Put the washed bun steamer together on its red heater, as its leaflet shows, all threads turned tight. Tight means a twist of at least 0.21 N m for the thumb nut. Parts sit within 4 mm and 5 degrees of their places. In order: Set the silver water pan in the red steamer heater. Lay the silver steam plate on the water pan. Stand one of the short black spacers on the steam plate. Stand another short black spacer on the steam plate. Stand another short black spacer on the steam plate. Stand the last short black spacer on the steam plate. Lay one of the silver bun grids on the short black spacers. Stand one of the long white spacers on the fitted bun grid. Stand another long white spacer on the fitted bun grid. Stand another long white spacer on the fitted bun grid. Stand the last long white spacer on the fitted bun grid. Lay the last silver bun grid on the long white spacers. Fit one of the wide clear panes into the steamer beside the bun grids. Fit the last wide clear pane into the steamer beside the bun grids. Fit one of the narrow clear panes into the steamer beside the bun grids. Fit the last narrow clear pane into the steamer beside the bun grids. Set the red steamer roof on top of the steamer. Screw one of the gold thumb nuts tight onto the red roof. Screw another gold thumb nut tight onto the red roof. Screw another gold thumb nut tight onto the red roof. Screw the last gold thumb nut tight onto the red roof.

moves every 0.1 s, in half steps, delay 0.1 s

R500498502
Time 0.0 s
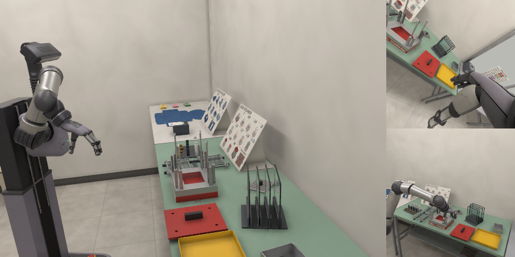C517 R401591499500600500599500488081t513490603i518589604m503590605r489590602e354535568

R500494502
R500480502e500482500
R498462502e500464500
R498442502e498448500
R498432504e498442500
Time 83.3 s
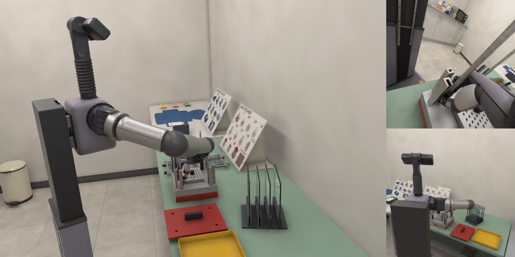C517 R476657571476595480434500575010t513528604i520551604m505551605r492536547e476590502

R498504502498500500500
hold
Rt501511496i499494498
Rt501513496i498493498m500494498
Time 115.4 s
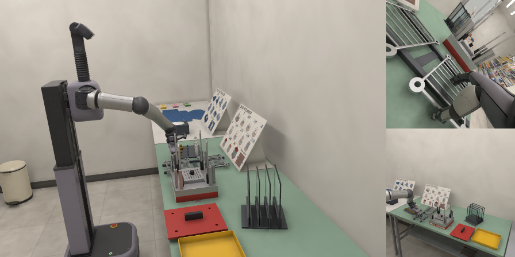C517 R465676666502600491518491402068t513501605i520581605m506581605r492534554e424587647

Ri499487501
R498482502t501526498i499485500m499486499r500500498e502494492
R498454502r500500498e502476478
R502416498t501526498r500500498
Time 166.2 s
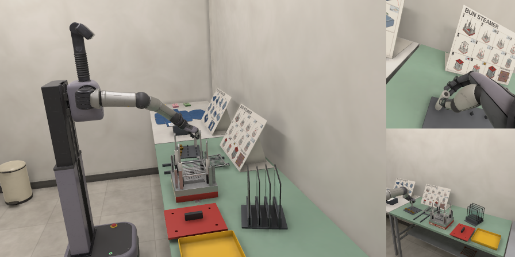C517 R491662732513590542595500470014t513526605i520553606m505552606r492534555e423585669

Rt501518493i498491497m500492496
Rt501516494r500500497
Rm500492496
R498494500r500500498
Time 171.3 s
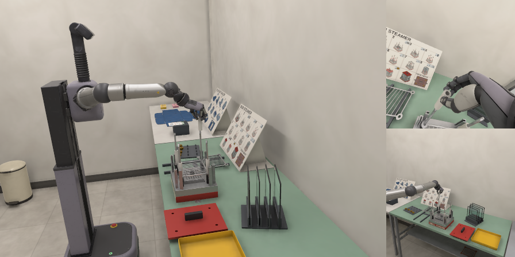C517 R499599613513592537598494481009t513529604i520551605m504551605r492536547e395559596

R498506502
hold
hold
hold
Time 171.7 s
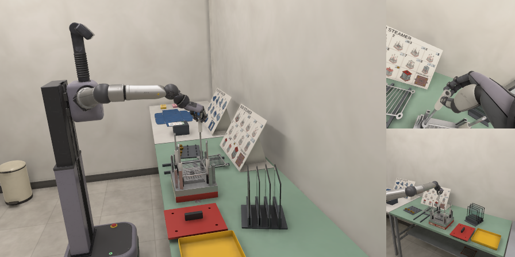C517 R499600613513592537598494481009t513529604i520551605m504551605r492536547e395560596

R498508502498498502500
R500522502496498504500
R500546502
R500568502496500504500e510524502
R498588504
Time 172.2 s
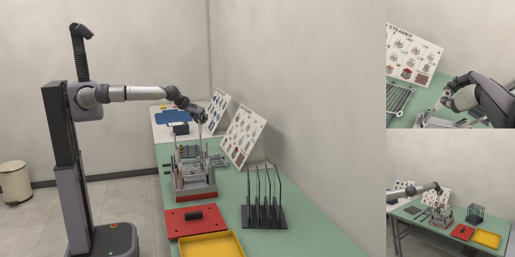C517 R499604613511593536598495482009t513529604i520551605m504551605r492536547e396560597

R498604502
R498614502
R500616502
R500600502
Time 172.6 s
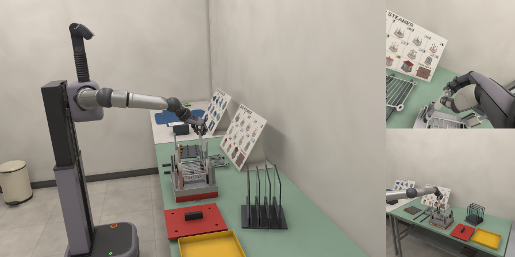C517 R499621613510593535598496482010t513528604i520551605m504551605r492536547e399567597

R500580502
R498560502
R498546502
R498528502
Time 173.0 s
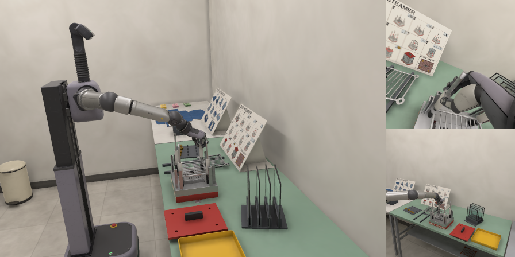C517 R499634613510593535598496482010t512528604i520551605m504550605r492536547e401570599

hold
hold
R500502502
R500502502
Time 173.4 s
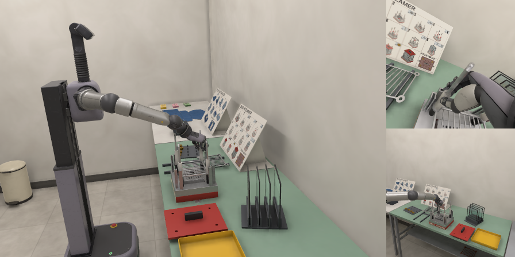C517 R499637613511593535598496481010t513528604i520550605m504550605r492536547e401572599

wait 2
Rt500507498i499496498m500496498
R500500502t500501500i500499500m500499500
Rt500499500i500502500m500502500
R498494502t500498500i500503500m500503500
R498472502t500497500i500504500m500505500
R498440504500502502500t500492500i500508500m500508500r500499502
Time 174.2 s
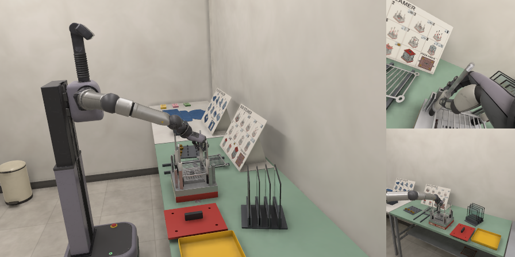C517 R499636613510593535598496481015t512525604i520554605m504553605r492536547e401571599

R492398506496514502500t500484500i500516500m500516500r500499504e476450486
R482368512494528502500t500477500i500522500m501522500r500499505
R474348516490542502500t500477500i500522500m501522500r500499505
R468346519488552502500m501515500r500499504
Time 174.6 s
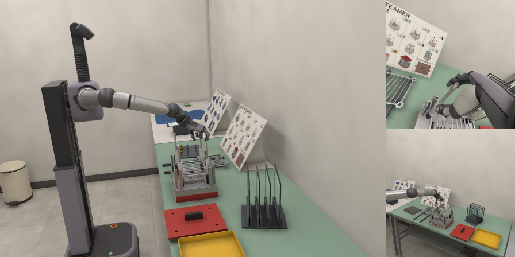C517 R497619614513594531596497471058t512504605i520575606m505575605r492535552e397561597

R466368519488552502500r500499503e468430501
R468398517488548502500r500500502e478448504
R476438512492534500500e488468504
Rr500500501
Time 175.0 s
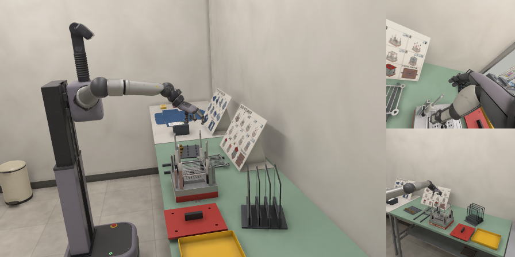C517 R493601617518596522585496448073t512496604i520582605m505582605r492534555e392552597

hold
R498496502
hold
hold
B502498504
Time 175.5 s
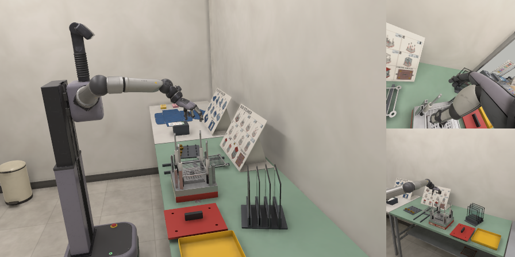C517 R492600617519596520583495445073t512496604i520582605m505582605r492534555e392551597

B507494516
B513489532
B520483548
B526479559
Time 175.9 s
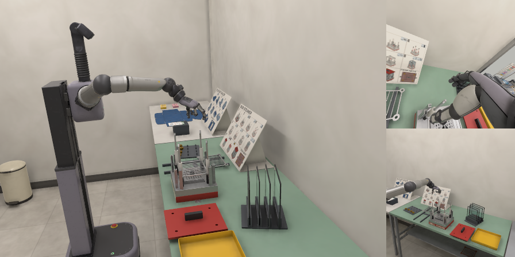C517 R500599625518596522587495450073t512496604i520582605m505582605r492534555e406551599

B529477566
B529477567
B527478564
B524481556
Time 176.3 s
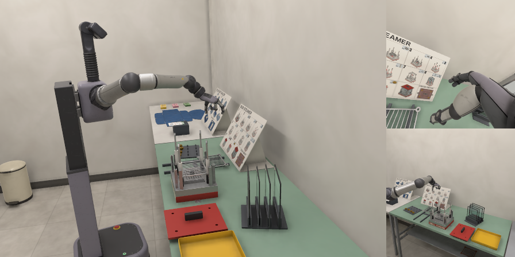C517 R524600652513596525595495468073t512496604i520582605m505582605r492534555e436551609

B519485545
B512490529
B505496512
hold
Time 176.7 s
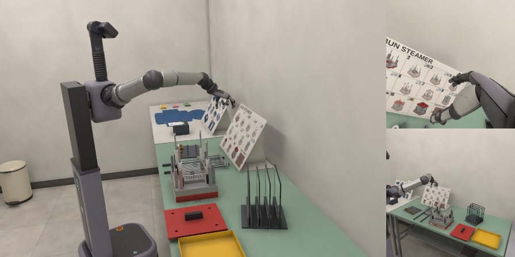C517 R536600671510596526598495479073t512496604i520582605m505582605r492534555e449550615

hold
hold
hold
hold
